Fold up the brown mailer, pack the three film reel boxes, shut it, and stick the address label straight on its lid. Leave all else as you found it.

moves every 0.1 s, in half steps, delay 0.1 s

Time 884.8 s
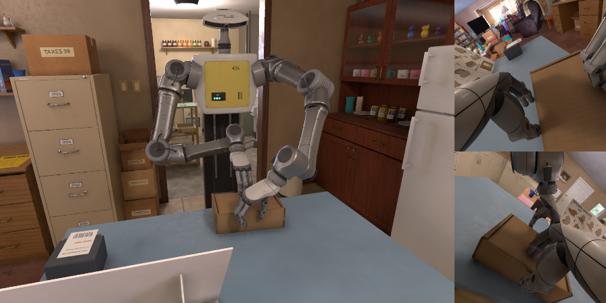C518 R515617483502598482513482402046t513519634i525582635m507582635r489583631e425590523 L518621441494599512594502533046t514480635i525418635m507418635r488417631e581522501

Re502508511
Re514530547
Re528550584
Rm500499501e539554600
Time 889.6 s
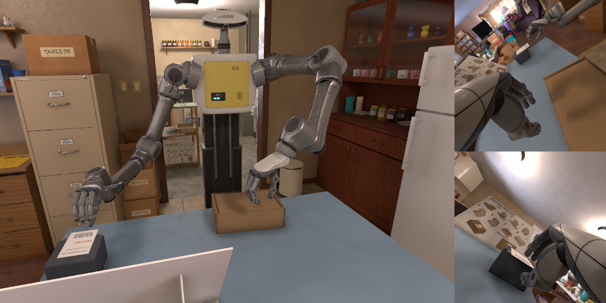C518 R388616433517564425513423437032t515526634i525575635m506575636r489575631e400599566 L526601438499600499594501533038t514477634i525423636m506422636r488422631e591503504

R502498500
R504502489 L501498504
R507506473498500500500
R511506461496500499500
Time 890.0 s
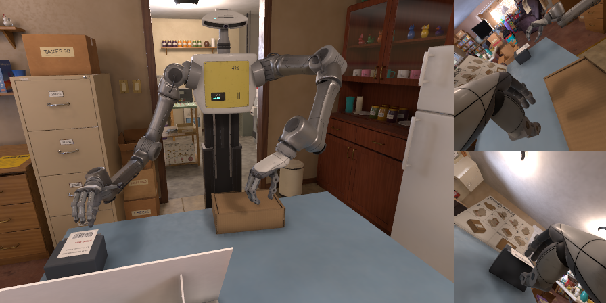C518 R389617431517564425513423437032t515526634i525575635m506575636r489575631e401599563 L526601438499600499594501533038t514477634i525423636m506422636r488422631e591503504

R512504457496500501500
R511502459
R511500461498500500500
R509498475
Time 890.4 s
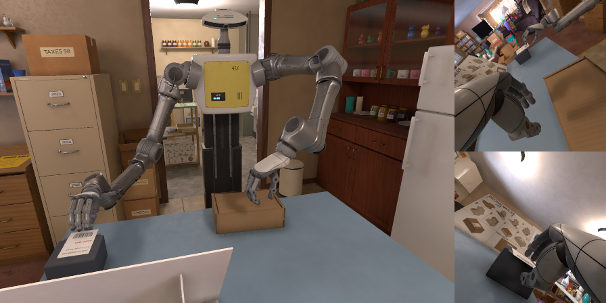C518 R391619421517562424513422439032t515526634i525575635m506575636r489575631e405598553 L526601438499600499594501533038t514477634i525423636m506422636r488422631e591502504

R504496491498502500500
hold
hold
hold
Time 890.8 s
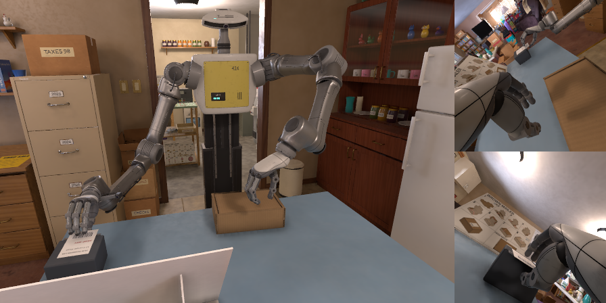C518 R391619419517561423512421440032t515526634i525575635m506575636r489575631e406598551 L526601438499600499594501533038t514477634i525423636m506422636r488422631e592502504

R502498502
Rt500502500i500497500m500496499r500498500
Rt501504500i500495500m500494499r500495500
Ri500495500
Rt501504500i500495500m500496500r500495500
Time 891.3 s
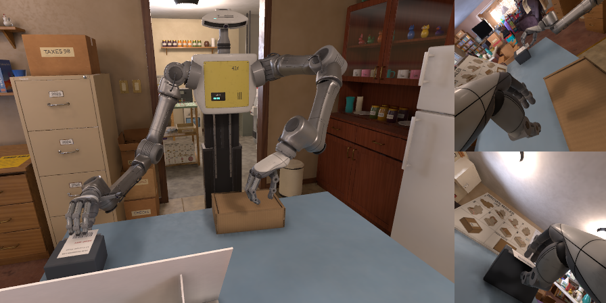C518 R391619419517561423512421440024t515529634i525570635m506569635r489571631e406598551 L526601438499600499594501533038t514477634i525423636m506422636r488422631e591502504

Rt501503500i500495500m500496500r500495500
Rt500503500i500495500m500496500r500495500
Rt501503500i500495500m500496500r500495500
Rt501503500i500495500m500496500r500495500
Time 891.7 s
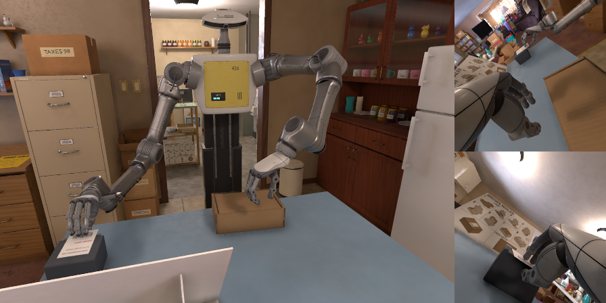C518 R391619419517561423512421440015t516533634i525564636m506565635r489565631e406598551 L526601438499600499594501533038t514477634i525423636m506422636r488422631e591502504

Rt501504500i500494500m500496500r500495500
Ri500499499m500498500r500495500
Rt501504500i500500499m500501500r500495500
Rt501504501r500495500
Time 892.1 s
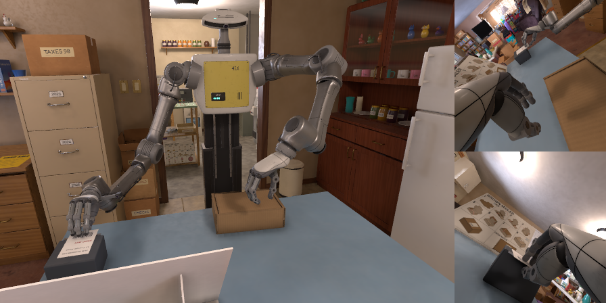C518 R391618419517561423512421440009t516537634i525562635m506563635r489559631e406598551 L526601438499600499594501533038t514477634i525423636m506422636r488422631e591502504

Rr500496500
Rt501504500r500500499
Rt500504499i499499500m500499500r500499499
Rt501507497i499497499m500498499
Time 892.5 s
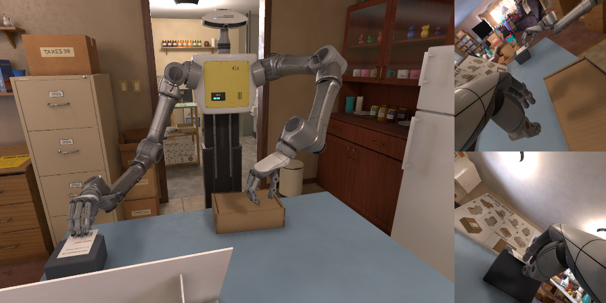C518 R391619419517561423513421440006t517541635i525562635m506563635r489559632e406598551 L526601438499600499594501533038t514477634i525423636m506422636r488422631e591502504

Rt501507497i499496499m500497499r500498499
Rt501509497i499494498m500496499
Rt500508498i499494498m500496499r500497499
Rt500508498i499493498
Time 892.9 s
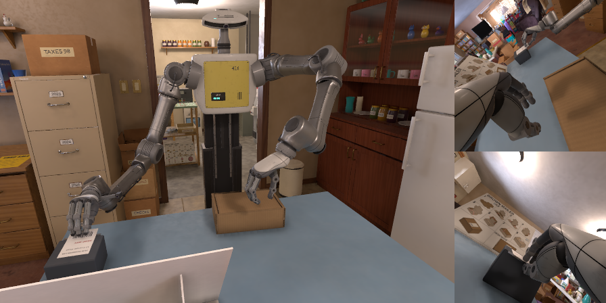C518 R391618419517561423513421440002t518544633i525561635m507563635r489559632e406598551 L526601438499600499594501533038t514477634i525423636m506422636r488422631e591502504

Rt500508498m500495498
Rt500509497i499492497r500496498
Rt500509497
Rt499509497m499495498
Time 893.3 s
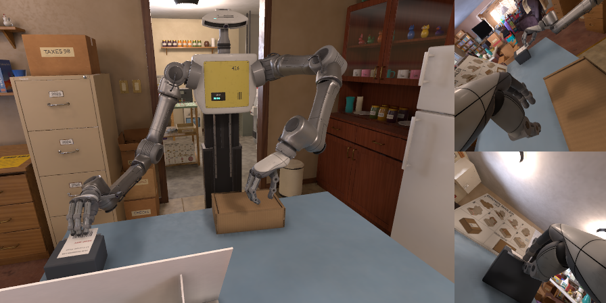C518 R391618419517561423513421440001t518544633i525561635m507562635r489559631e406598551 L526601438499600499594501533038t514477634i525423636m506422636r488422631e591503504

Rt499509497r500497499
Rt499508497
Rt499508497m500495498
Rt499508497
R502494500t499508497
R502474498t499508497
R503454494t498508497r500497499
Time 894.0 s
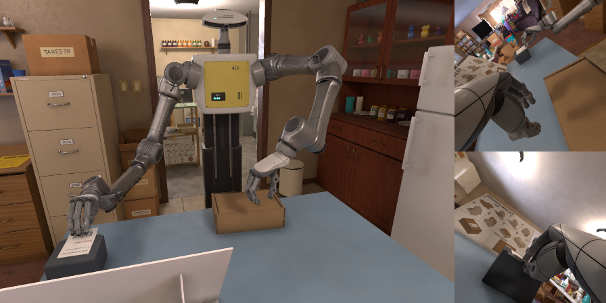C518 R391616418517561423513421440000t518545633i525559634m506560634r489558631e405598551 L526601438499600499594501533038t514477634i525423636m506422636r488422631e591503504

R503444492t498508497m500498499
R504440491498500500500t498507498m500498499
R506442489t498507498
R506442487496498499500t497507498m500497499
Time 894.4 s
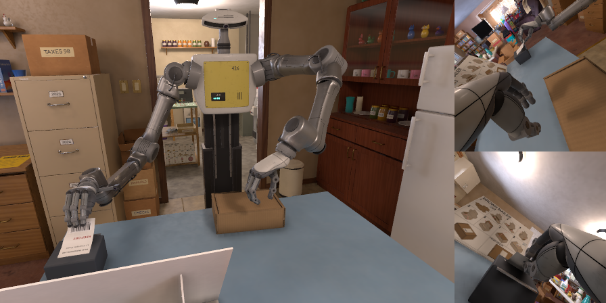C518 R392605416517561423512421440000t518546633i525558634m506560634r489556630e399595552 L526601438499600499594501533038t514477634i525423636m506422636r488422631e592502504

R504444489t497507497i499494498
R503444492496500499500t497507497
R503442496t497507497e481486491
R505450497496500499500t497507497e486488489
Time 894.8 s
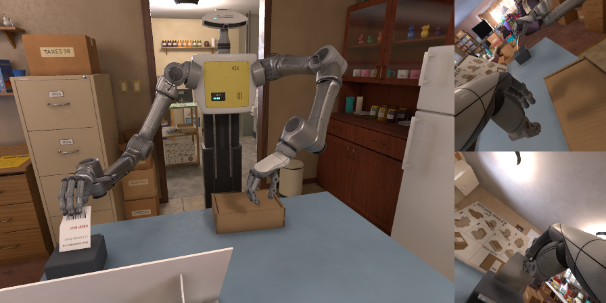C518 R392595413517560422512420442000t518546633i525558634m506559634r489556630e393592551 L526601438499600499594501533038t514477634i525423636m506422636r488422631e591502504

R502470498t497507497e492492490
Rt497507497e499498492
Rt496508497
Rt496508498
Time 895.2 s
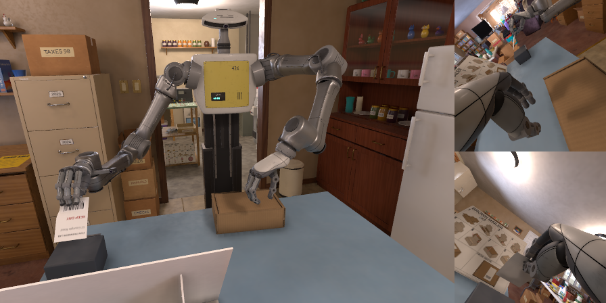C518 R393590413517559421512419443000t518545633i524557634m506559634r489556630e392591550 L526601438499600499594501533038t514477634i525423636m506422636r488422631e592502504

R518498511t496507498
R558498529t496507497m500497498
R592496543500502500500t496508497
R605496549t496508497
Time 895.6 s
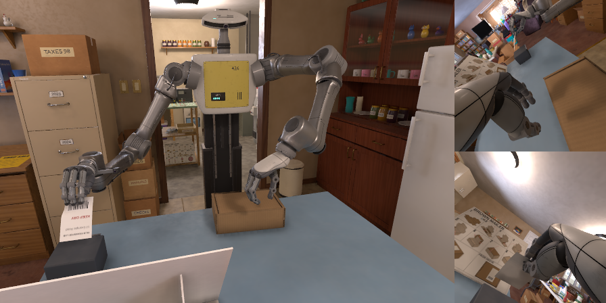C518 R403590417517559421511419442000t518545633i525558634m507559634r489556630e392592556 L526601438499600499594501533038t514477634i525423636m506422636r488422631e592502504

R607496552t496508498
R607498550498500500500t496508498
R605498547498502500500t496508497e485492518
R605498547t496508497e475486506
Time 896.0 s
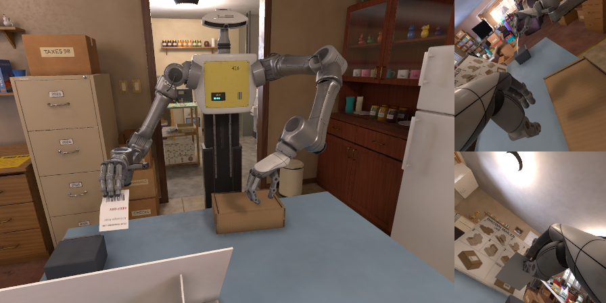C518 R422590426516558420510419443000t518546633i525558634m507559634r489556630e389592563 L526601438499600499594501533038t514477634i525423636m506422636r488422631e591502504

R605496549t496508497m500496499e486492498
R607498550500500500500t496508497e509506496
R607496548t496508497e525514494
R607498548500502500500t496508497m499496498e540522495
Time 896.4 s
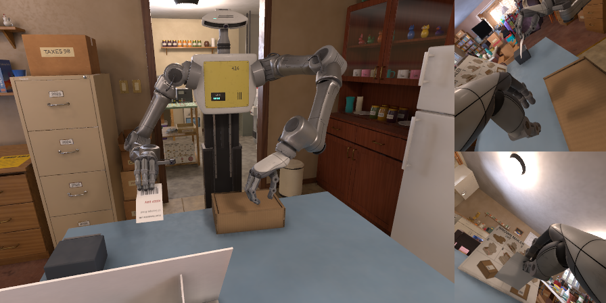C518 R444590436515558420510419443000t518546633i525558634m507559635r489556630e390593564 L526601438499600499594501533038t514477634i525423636m506422636r488422631e591502504

R607498550t496508497i499494498e551526497
R607498550t496508497e561530501
R605496549500500500500t496508497e567532502
R605498549t496508497e573530503
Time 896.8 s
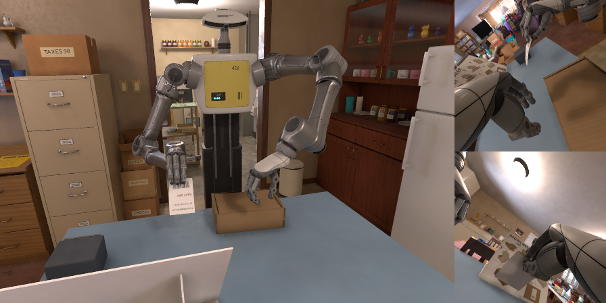C518 R469590447514558420509419443000t518545633i525558634m506558634r489556630e402599565 L526601438499600499594501533038t514477634i525423636m506422636r488422631e591502504

R605498547500502500500t496508497e579528504
R605498547t496508497e582524505
R605498549t496509497e584522507
R605498549498500500500t496509497e573516499
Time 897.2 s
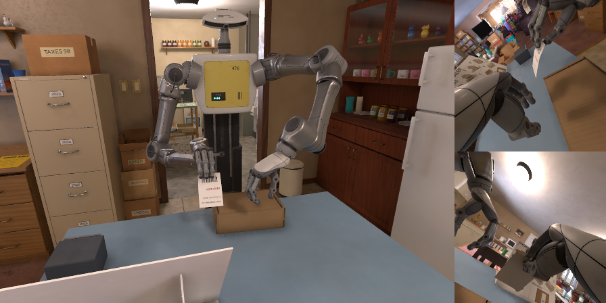C518 R489590456512558419508419443000t518545633i525558634m506558634r489556630e419605567 L526601438499600499594501533038t514477634i525423636m506422636r488422631e591502504

R601504547t496509497e550506468
R593518537500500500500t496509497e534498449
R573524525t496509497e525494452
R538514515500500500500t495509497e515496472
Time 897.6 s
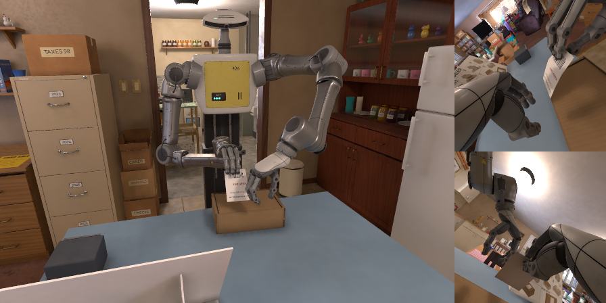C518 R509592465512557419508418443000t518545634i525558635m506558634r489556630e428605560 L526601438499600499594502533038t514477634i525423636m506422636r488422631e591502504

R509504506t495509497e504498489
Rt495509496
Rt495509496
Rt495509496
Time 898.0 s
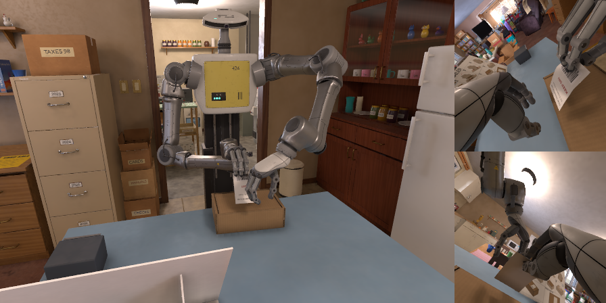C518 R512594466512557419508418443000t518545633i525558635m506558634r489556630e428605559 L526601438499600499594502533038t514477634i525423636m506422636r488422631e591502504

Rt495509497
R498500502t495509497
Rt495509497
R498498502t495509497
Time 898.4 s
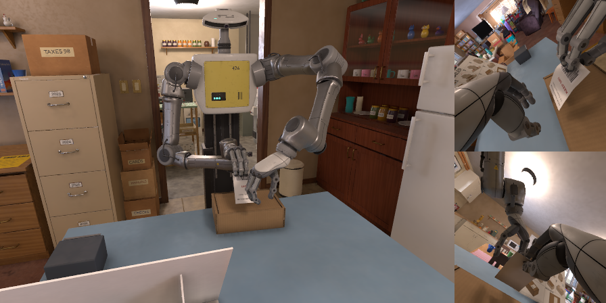C518 R512594465512557419508418443000t518545633i525558635m506558634r489556630e428605559 L526601438499600499594502533038t514477634i525423636m506422636r488422631e591502504

Rt495509497
Rt495509497
R500500502t495509497
R500512502t495509496
R500528502t495509496
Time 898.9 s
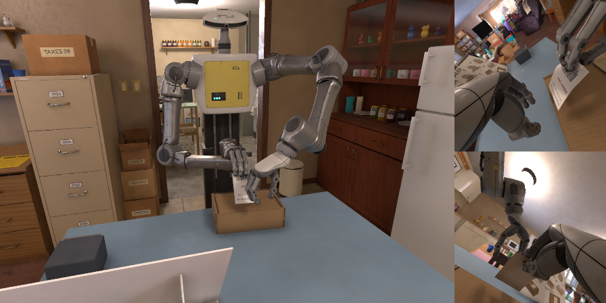C518 R512594465512557419508418443000t518546634i525558635m506558634r489556630e428605559 L526601438499600499594502533038t514477634i525423636m506422636r488422631e591502504

R498536510t495509496
R497536518t495509497
R496534524t495509497 L487504516
R495532526t495509497 L470512533
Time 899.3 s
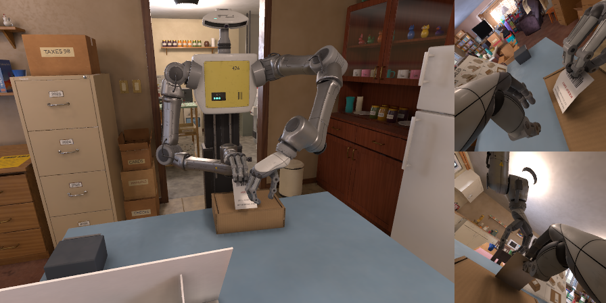C518 R512602467512557419508418443000t518545633i525558635m506558634r489556630e426605562 L526601438499600499594502533038t514477634i525423636m506422636r488422631e591502504

R495532526t495509497 L460518542500498500500
R496534524t495509497 L458518543
R496536520t495509497 L460522542
R497536516t495509496 L464526542
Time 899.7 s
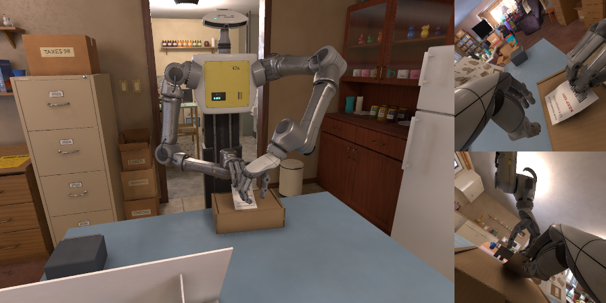C518 R511610473512557419508418443000t518545634i525558635m506558634r489556630e424605565 L517606447499600499594501534038t514477634i525423636m506422636r488422631e590503503

R498524512t495509496 L473536536
Rt495509496 L484544530
Rt495509497 L495536517
Rt495509497 L499522508
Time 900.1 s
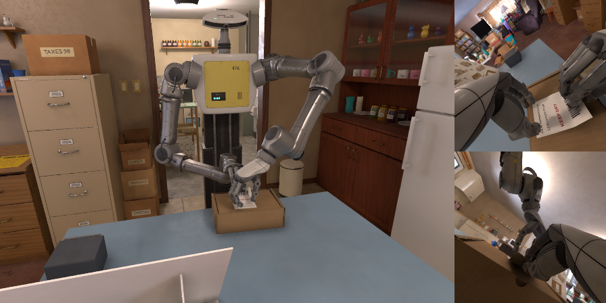C518 R511613474512557419508418443000t518545633i525558635m506558634r489556630e423605566 L513614453499600500594501534038t514477634i525423636m506422636r488422631e590510503

Rt495509497 L500510502
Rt495509497 L499510504t500499500
Rt495509497 L501512504
Rt495509497
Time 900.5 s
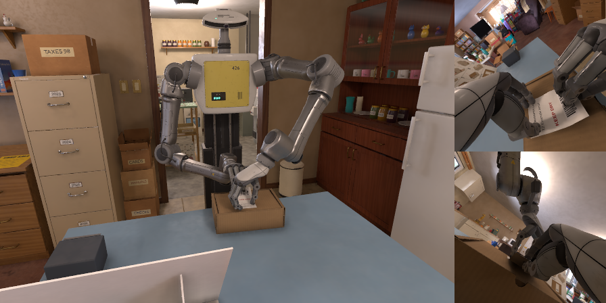C518 R511613474512557419508418443000t518545634i525558635m506558634r489556630e423605566 L513615453499600499594501534039t514477634i525423636m506422635r488422631e589510503

Rt495509496
Rt495509496
Rt496508497m500497499
R500498500t498503499i500498499m500499499 Lt500498500
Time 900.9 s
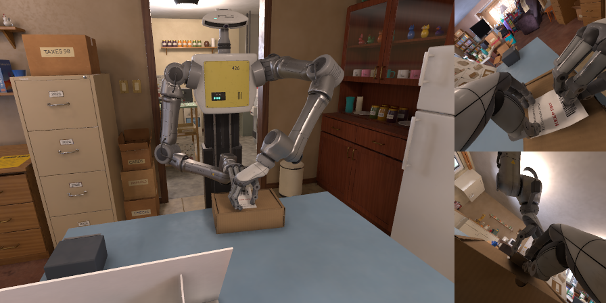C518 R511613474512557419508418443000t518545633i525558635m506558634r489556630e423605566 L513615453499600499594501534039t514477634i525423636m506422635r488422631e589510503

R500496498t500500501i500501500m500501500
R500494498t500499500r500501500
R500492498i500501500m500501500r500502500
R500492498t500499500i500501500m500501500
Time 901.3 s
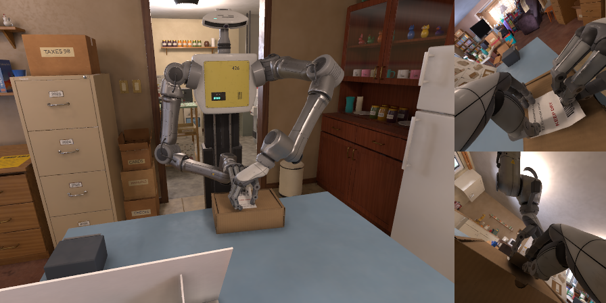C518 R511613474512557419508418443000t518544634i525559635m506559634r489556630e424605565 L513615453499600499594501534038t514477634i525423636m506422635r488422631e589510503

R500492500t500497500i500503500m500503500r500503500
R496494522t499492500i500506500m500506500r500508500e493500507
R491496549t498489500i500506501m500506501r500509501e485500528 Lt500498500m500501500
R488500565506500501500i500505501e484502546
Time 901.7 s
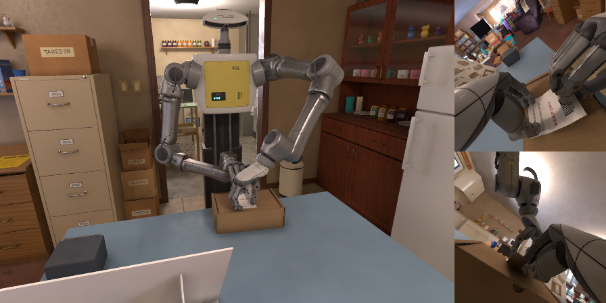C518 R510611476512557419508418443008t517539634i525563635m506564634r489562630e422605568 L513615453499600499594501534038t514477634i525423636m506422635r488422631e589510503

R490506565512500502500t499497501m500502501r500503501e490502553 Lt500498500
R492520557518500503500e497500550
R494532546522500504500t500501500r500501500 L500510502
R498544520520500504500
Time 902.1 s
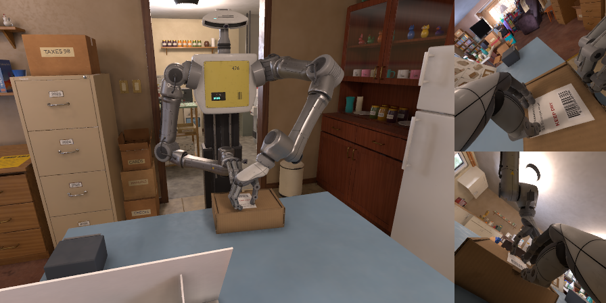C518 R508615489511565425509424435017t516534635i525567635m506567635r489567631e420605579 L513615453499600499594501534038t514476634i525423636m506422635r488422631e589510503

R501550492514500501500
R501536484508500501500 L499510516
R499514492504500501500 L496510532
L494510544t500498500
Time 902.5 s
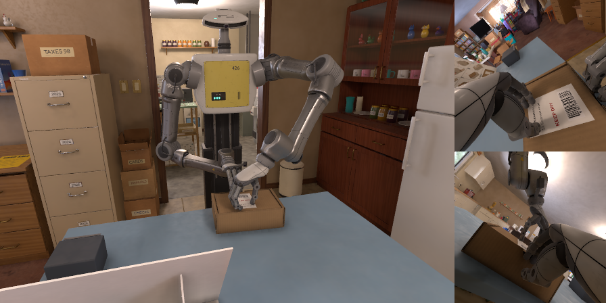C518 R509623489510572431510430429016t516534634i525567636m506564634r489568631e422606579 L513615454499600499594501534036t514475634i525423636m506423635r488422631e590510503

Rm500503501 L494510546i500499500
Rm501504501 L494508544
L494508544t500502501m500499501
L494508546
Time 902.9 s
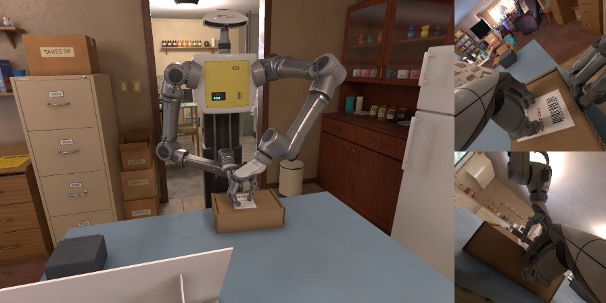C518 R509623489510572431510430429016t516534634i525567636m506565634r489568631e422606579 L511615463499600499594501534034t515473634i525422636m506423635r488422631e593509504

Rm500505502 L496508546t499503501
L496508544t499504500m501499500
L496508542
Rm500505502 L496508532m501499500
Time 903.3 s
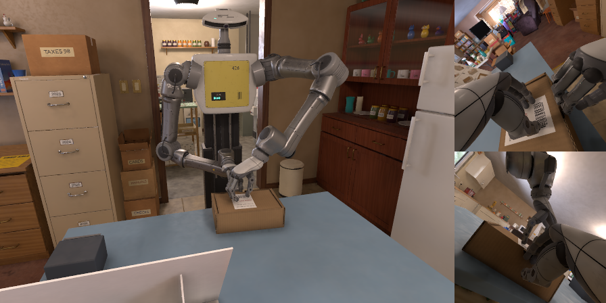C518 R508623489510572431510430429016t516534634i525567636m506566634r489568631e422606579 L510615471499600499594501534036t514475634i525422636m507423635r488422631e595508505

Lt499503501
Rm500506502 Li500501500
Lm500499501
Rm500506503 Lt500503500
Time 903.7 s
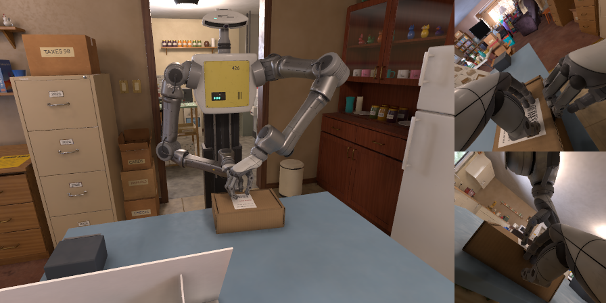C518 R509623490510572431510430429016t516534634i525567635m506566635r489568631e422606579 L510615473499600499594501534037t514476634i525422636m507422635r488422631e595508505

Lm499499501
Rm501506503
R498498500t500499500i500501500m501507502r500501500 L501506504
R491482527t499496500i500505500m501511501r500505500 L505496505m500498500
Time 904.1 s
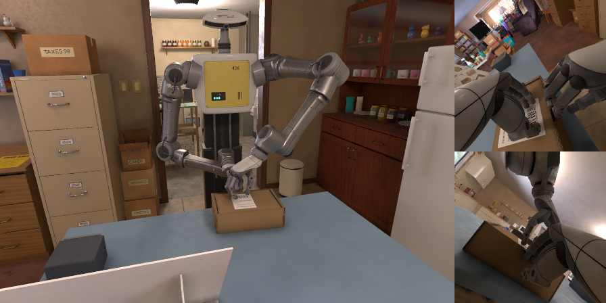C518 R508623490510572431510431429017t516534634i525567635m507567636r489568631e422606579 L510615474499600499594502534038t514477634i525423636m506423635r488422631e595509505

R481462560t499493500i500508500m500516501r500508500 L509484506
R458448562502500500500t498490500i500510500m500510499r500510500e459488547 L519482507t500501500
R434442541t498489500i500511500m499506498r500510500 L528490511t500498500m500501500
R418442518504500501500t498489500i500511500m500505499r500511500 L527506509
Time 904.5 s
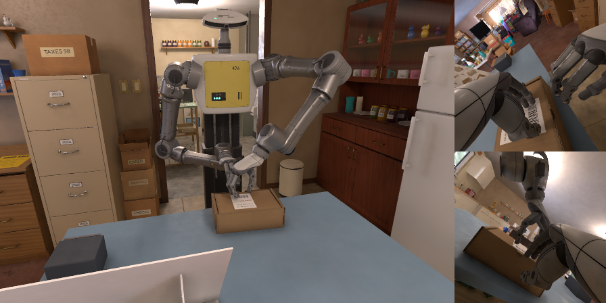C518 R500613500510573432510432428040t514524634i525578636m507582636r488579631e413603589 L514613475498600499594502534040t514478634i525423636m506421635r488422631e599506507

R412446504t498489500i500511500m500507500r500511500 L520518504
R409448498504502501500t498490500i500510500m500508500r500510500e429472512 L512516488
R409446498504502501500e426468505 L507508471
R411446500504502503500i500503500e426464505 L507504459
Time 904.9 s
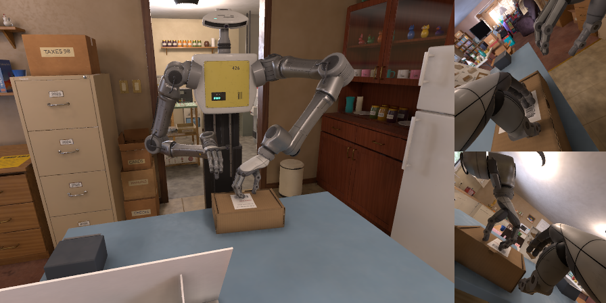C518 R484604500510575435510434425062t512512634i525590636m507590636r488591631e398597592 L517615474498600499594502534037t514476634i525423636m506423635r488422631e601509508

R413448499504502503500e428460505 L508504455
R441464500e451472503 L509504453i500499500
L508504455
L510506455
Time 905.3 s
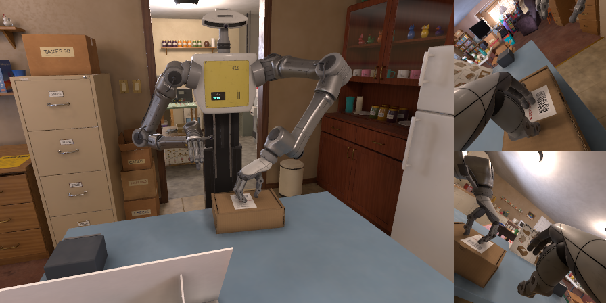C518 R469595500509577437511436424065t512510634i525591636m507591635r488592631e387591593 L518615463499600500594501534037t514476634i525423635m506423635r488422631e598509507

L510506455t500501500
L510506455
L508506455
L506508469
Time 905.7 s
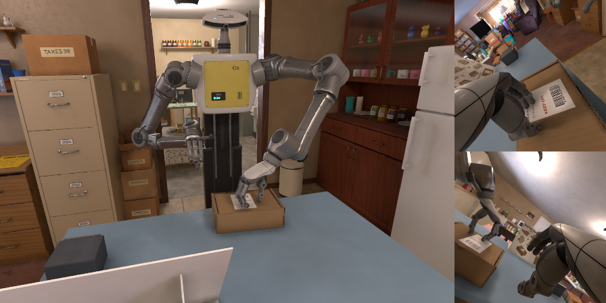C518 R469595500509577436510436424065t512510634i525591636m507591635r488592631e387591593 L519615454498600500594502534037t514476634i525423635m506424635r488422631e594510505

R500498500 L504508487i500499500
Lm500498501
Lt500501501
hold
R500500500 Lm500498501
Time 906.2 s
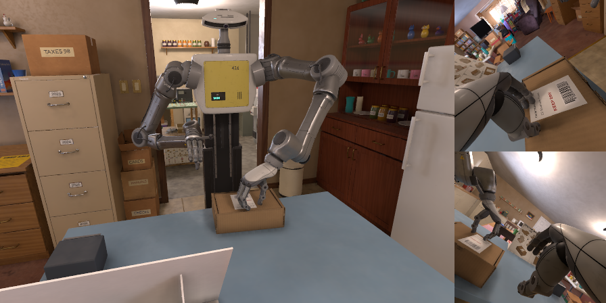C518 R469595500509577436510436424065t512510634i525591636m507591635r488592631e387591593 L520615453499600500594501534037t514476634i525422635m506423635r488422631e594511505

L504494501t499505501i500497500m500494501r500497500
L510456502t498510500i500494500m500490501r500493500
L523424510t498511499i500491500m500488500r500490500
L546418527t498510499i500490500m500491499r500489500
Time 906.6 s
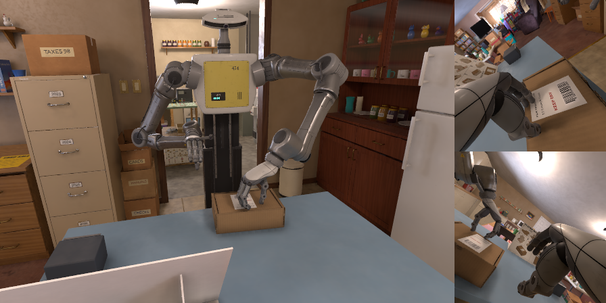C518 R469595499509577437510436424065t512510634i525591636m507591635r488592631e387591593 L522607453499600499594501534054t513484634i525416635m507413636r488415631e597503506

L568434541
L579446545t500503500i500496500
L584454544
L584456542
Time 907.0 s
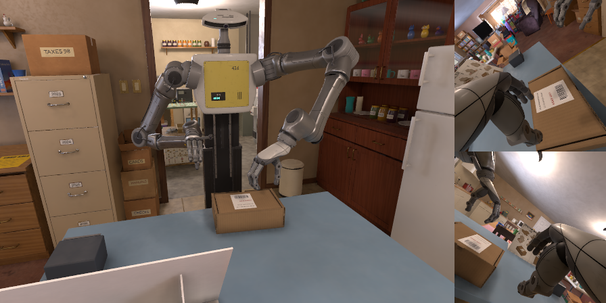C518 R469595500509577436510436424065t512510634i525591636m507591635r488592631e387591593 L535596460498600499594502534065t512490634i525409635m507408635r488408631e611491515

L582456541
L582454543
L581454545
L583454545
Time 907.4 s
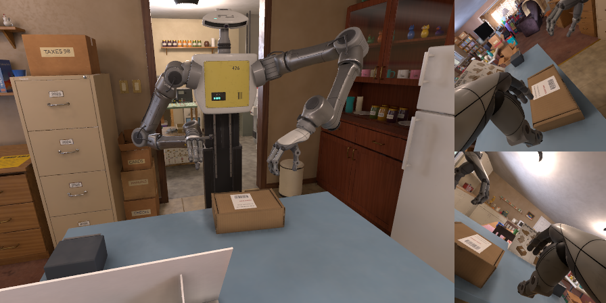C518 R469595500509577436510436424065t512510634i525591636m507591635r488592631e387591593 L555586470498600498594502534066t512490634i525409635m507408635r488408631e623483529

L570462539
L539480521
L511494506
hold
